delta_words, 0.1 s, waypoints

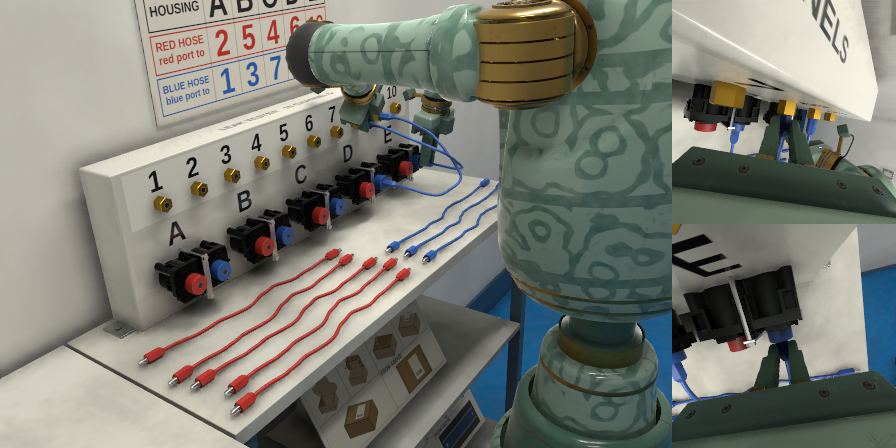R 185 469 1439, -14 98 11, 61 0 79, 14. L 43 347 1342, 11 69 71, 45 -67 58, 14. Base. Camera 554, -3 40 92, 100 6 0

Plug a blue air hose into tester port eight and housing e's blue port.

R left 3 away 4 tipaway 1 tipleft 1 close 13 L left 4 away 4 tipaway 1 ccw 1 tipleft 1 close 13 B500500500
